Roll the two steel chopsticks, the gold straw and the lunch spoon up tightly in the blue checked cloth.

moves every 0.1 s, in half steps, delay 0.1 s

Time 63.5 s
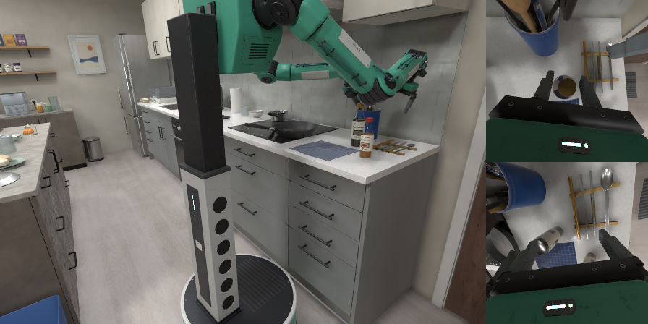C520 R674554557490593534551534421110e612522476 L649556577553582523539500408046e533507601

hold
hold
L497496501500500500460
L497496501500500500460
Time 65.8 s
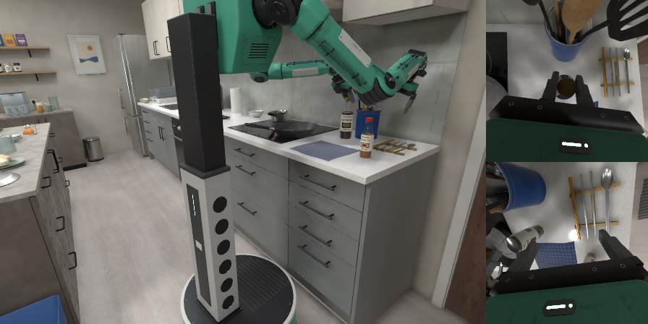C520 R674554557490593534551534421110e612522476 L640551603553582522539500408029e522506619

L469496580e467494540
L470498576e468494534
L472504568e474498526
L477510554e481500519
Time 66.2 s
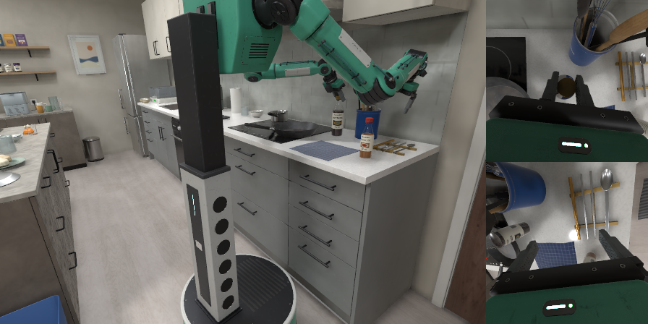C520 R674554557490593534551534421110e612522476 L635551618553582522539500408029e515506626

L484514535e489502510
L490514520e496502502
L493510507
L494504501
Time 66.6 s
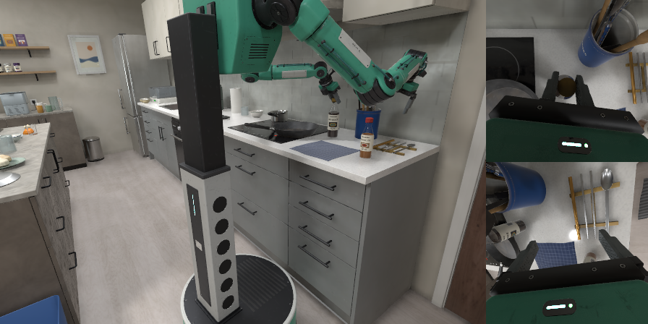C520 R674554557490593534551534421110e612522476 L633556625553582522539500408029e511506629

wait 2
L496496499
hold
L496498499500500500523
hold
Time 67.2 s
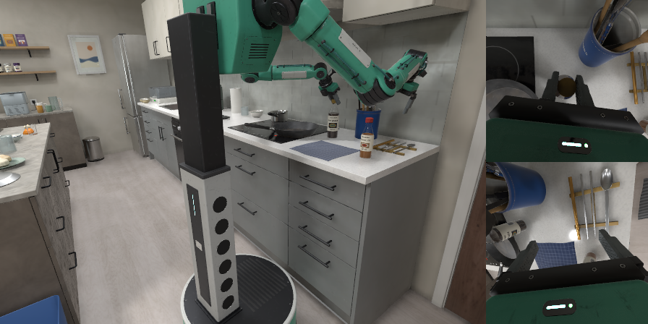C520 R674554557490593534551534421110e612522476 L633556625553582522539500408029e511507629

hold
hold
L497498501500500500512
L497488501
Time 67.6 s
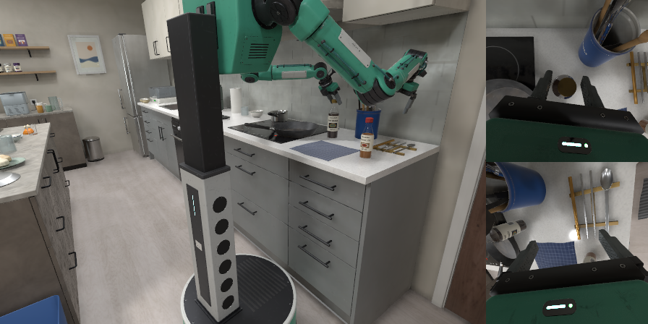C520 R674554557490593534551534421110e612522476 L633556625553582523539500408052e511507629

L496472499
L494454498
L489442495499504502500
L469450489497516508500
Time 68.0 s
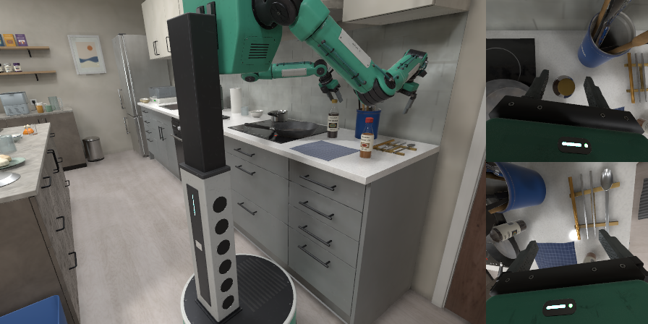C520 R674554557490593534551534421110e612522476 L632549625553582522538500408064e511504631

L447470479497528512500
L424490470496538517500e459486538
L413502462496546521460
L406510461496550524460
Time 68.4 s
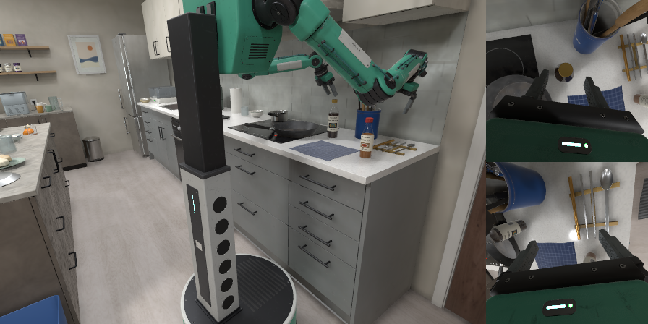C520 R674554557490593534551534421110e612522476 L620544619548587509516501401064e502501639

L407518459499550523460
L409524460502550523500
L409528460504550524500
L413532462505548522500
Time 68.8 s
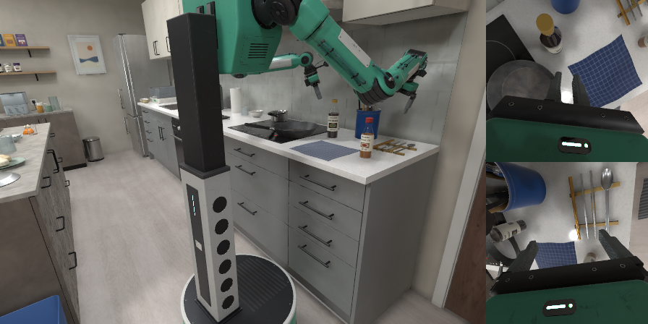C520 R674554557490593534551534421110e612522476 L603547612535594495483502401020e495500643

L413538462506548523500e481494511
L413542462507546522500e485496509
R496500499500500500460 L417544463510546518500
R496512502498500496460 L417550463512544518500
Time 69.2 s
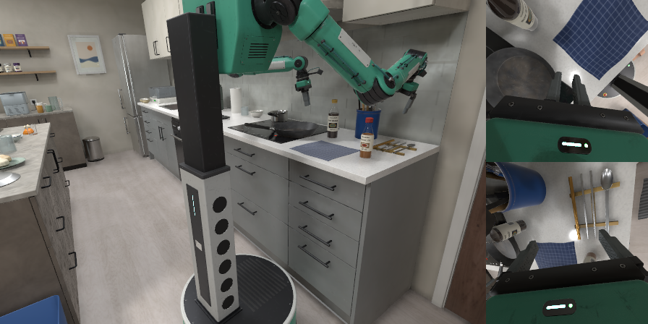C520 R674554557490593534551534421110e612522476 L583557602515598491446501416020e489500646

R497528508494500494460 L419552466513542516500
R497554515492500490460 L423556469512540515500
R499574521490500486462 L430554471511538512500
R497584522488500482500 L448540478511530509500
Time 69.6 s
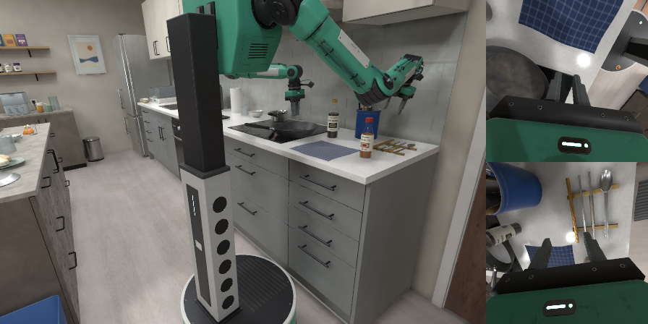C520 R674561559494595531552529420047e611523477 L568567596504600497424501435020e486502646

R496588524488500482500 L463526483507520507500
R497586522488502482500 L479512491
R499578521489502483500
R499558516492500487500 L498498499500500500500
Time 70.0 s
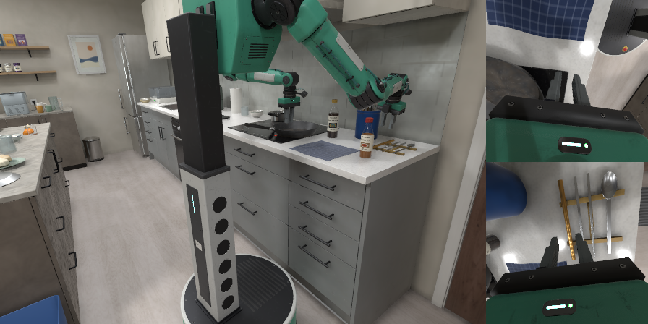C520 R674581564506597522555515418030e607526483 L560573592499600502415500447020e486504645

R498540511494500491500 L498498499
R498518503
hold
hold
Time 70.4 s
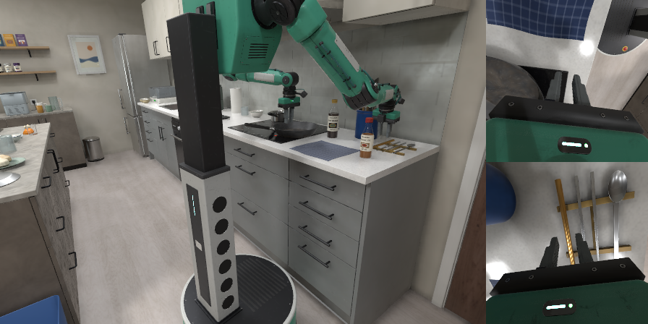C520 R674591567513598517555507417030e605527487 L560573592499600502415500448020e486504645

hold
hold
hold
L501500498
R496496499
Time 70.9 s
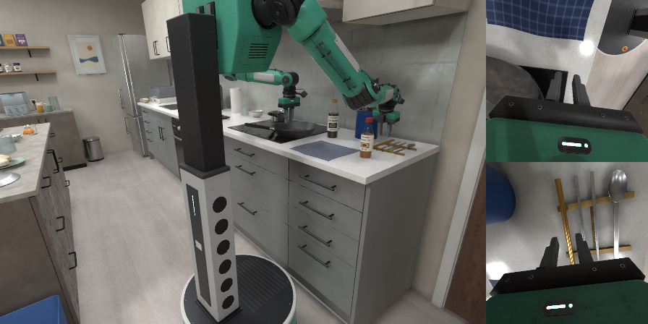C520 R674591567513598517555507417030e605527487 L560574592499600502415500447020e486504645

hold
hold
hold
R498512499
R499530502
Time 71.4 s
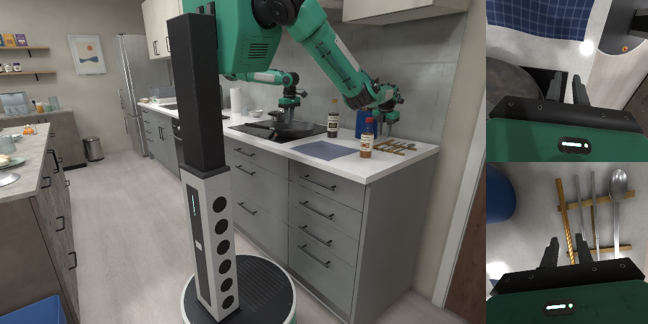C520 R673591567513598517555507417030e605527488 L560574592499600502415500447020e486504645

R498542503
R498544503
R496536502
R496524499
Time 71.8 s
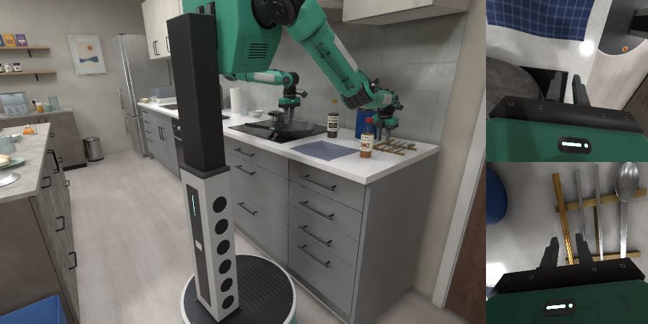C520 R673600568512598517555507417030e604527492 L560574592499600502415500447020e486504645

R497510498
hold
hold
R498496499498500499470
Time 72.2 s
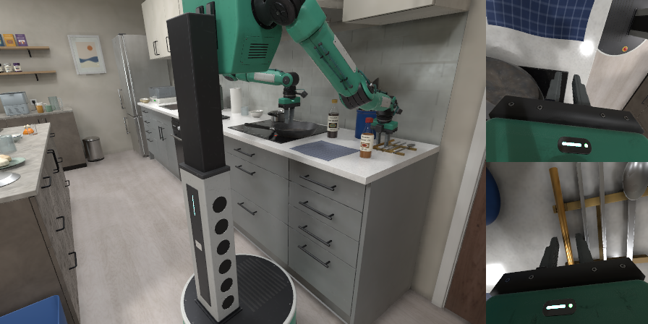C520 R673603568513598517555507417030e603527492 L560574592499600502415500447020e486504645

hold
hold
R497498498
hold
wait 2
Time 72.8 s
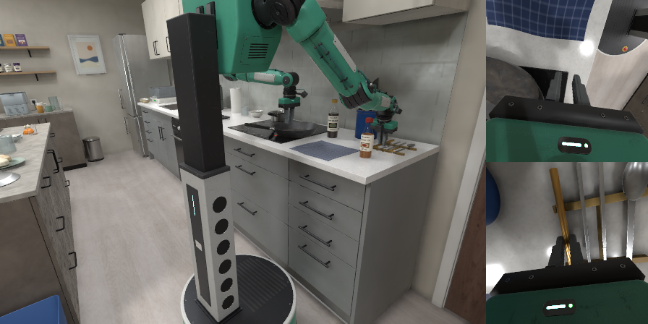C520 R673603568513598516555507417011e603527492 L560574592499600502415500447020e486504645

R498484499
R497470498
R486460496500510500500
R473460494500520500500
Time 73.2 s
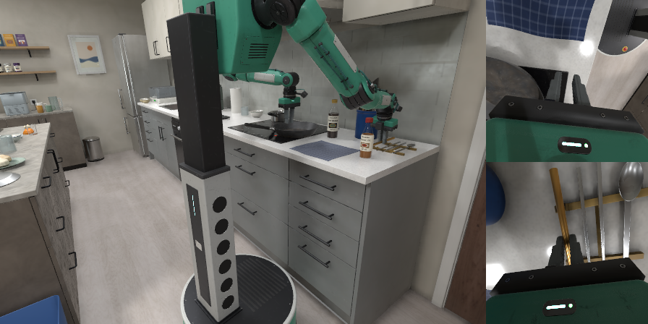C520 R672598568514598516553507415011e603528490 L560574592499600502415500447020e486504645

R456472498497534501500
R439490498496548502500
R430498502496554502500
R428500501497554501500
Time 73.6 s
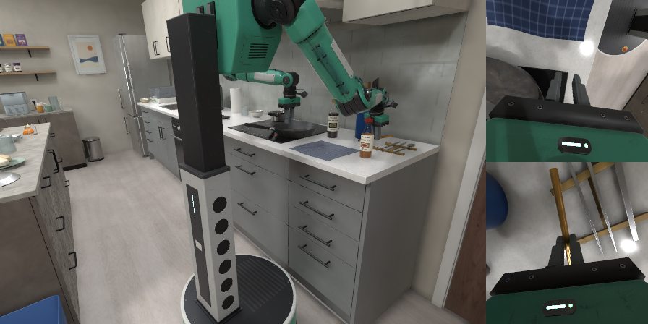C520 R662594567516598510528505404011e598533487 L560574592499600502415500447020e486504645

R421500501497554501500e456528509
R411500502494556501500e451528513
R402500503496556502500
R397500504497556501500
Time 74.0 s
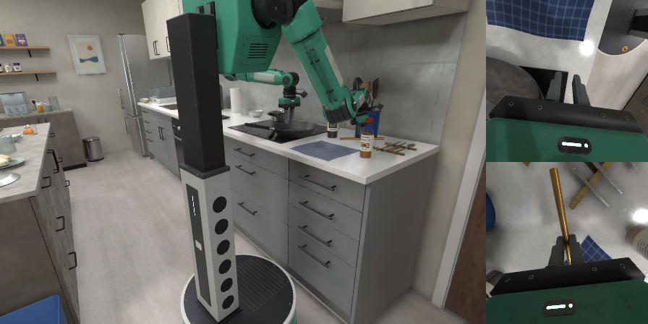C520 R642595568518598499481502402011e584542488 L560574592499600502415500447020e486504645

R395500503497554501500
R393500499497554501500
R395500489497550501500
R397502478498548499500
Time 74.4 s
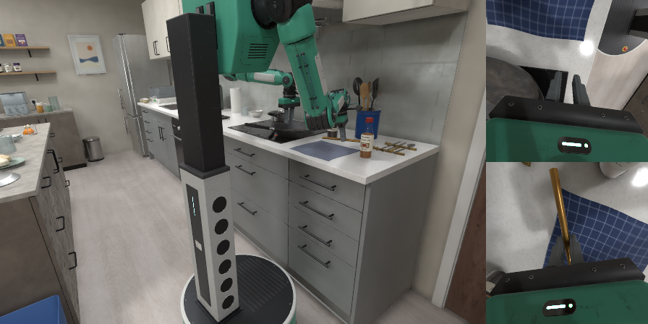C520 R622595568516598491447500415011e571547490 L560574592499600502415500447020e486504645

R399502472498546499500e424522491
R400504471498544499500e426518490
R410508473498540499500e429514492
R429516477497532501500
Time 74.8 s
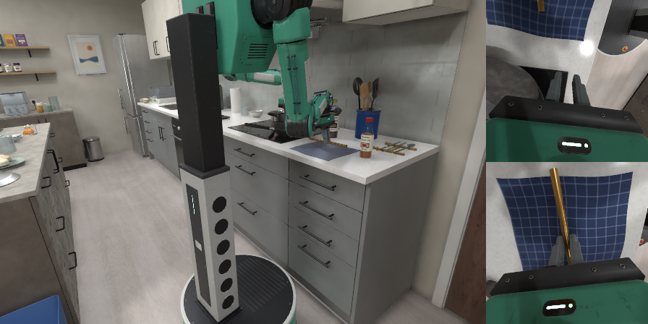C520 R600596562513598485422501438011e553553488 L560574592499600502415500447020e486504645

R457528486497518501500
R480538494500508500500
R495534497
R499524497
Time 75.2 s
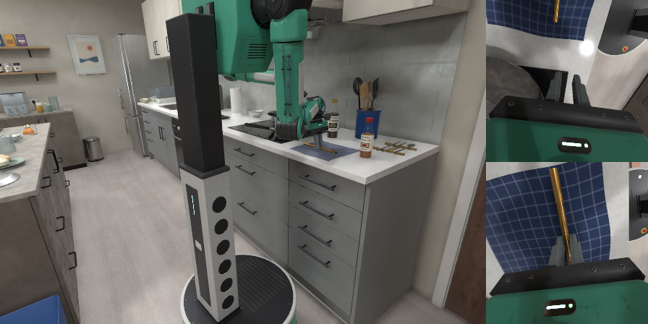C520 R592603560510598482415500448011e543554486 L560574592499600502415500447020e486504645

hold
hold
hold
R499502497
R499500497
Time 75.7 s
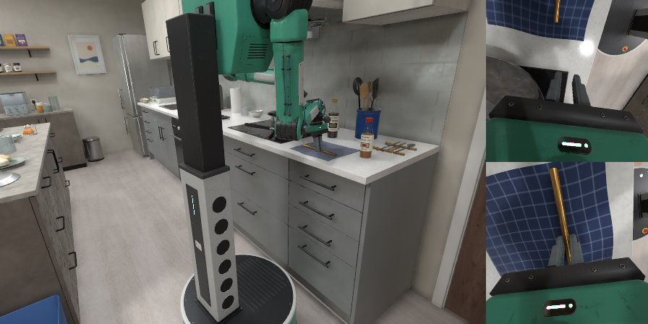C520 R592604560511598483415500448011e543554486 L560574592499600502415500447020e486504645

R499498497
R499494497500500500510
R498494499500500500507
R498496499
hold
R499496497
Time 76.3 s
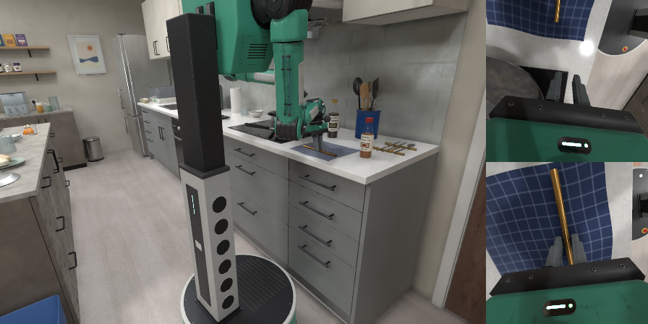C520 R592603560510598483415500448018e543554486 L560574592499600502415500447020e486504645

R499484497
R503472499500498500516
R521462504500490500500
R543462511499478502500
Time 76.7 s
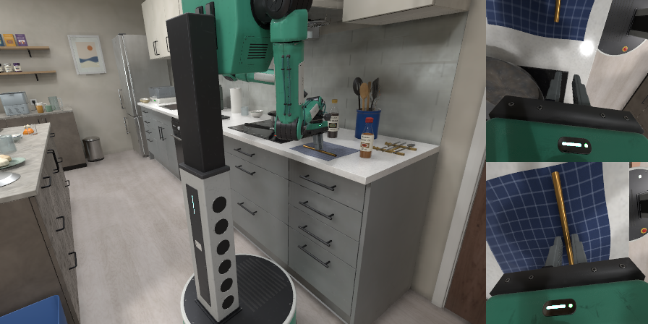C520 R593600560511598483416500446033e545554487 L560574592499600502415500447020e486504645

R570474517501466503500e575488513
R593488522501456503500e592482512
R603494524501450503500e596476515
R602494523501450503500e590470516
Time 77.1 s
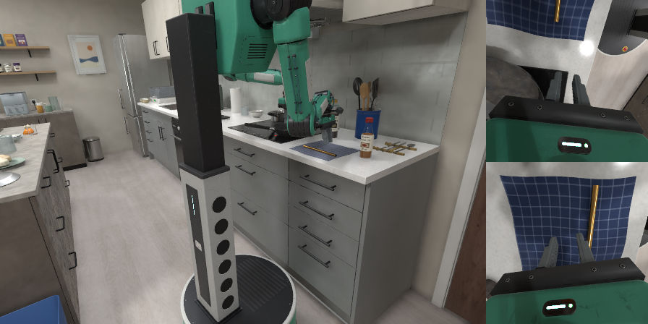C520 R610595565513598486434498425034e563550490 L560574592499600502415500447020e486504645

R600494515502448501500e586468508
R601494506500446500500e584468500
R602496497500446500500
R605498492500444500500
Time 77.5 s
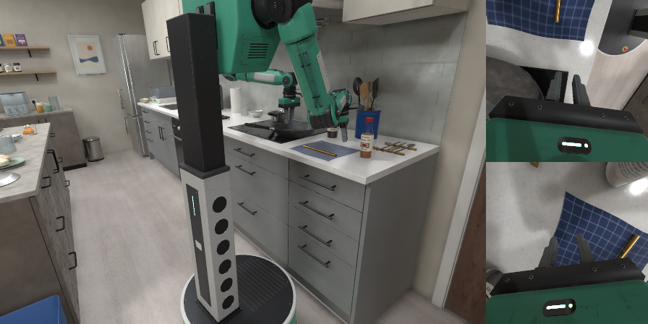C520 R632595568517598492469497405034e581543490 L560574592499600502415500447020e486504645

R601498487503446499500
R601496480503448499500
R597494468501452498500
R595492457501458498500
